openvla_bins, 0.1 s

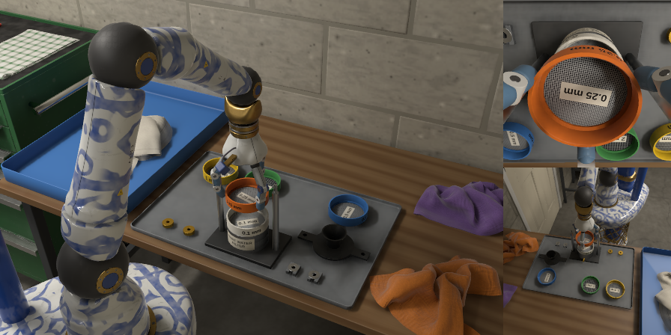R -11 49 1234, 3 82 58, -52 -48 70, 87, tips 0 -54 147, 44 25 146, -44 24 146. Base. Camera 912, -3 -81 -58

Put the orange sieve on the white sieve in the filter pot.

128 133 131 128 128 128 130 128 128 128 128 128 128 128 128 128 128 128 128
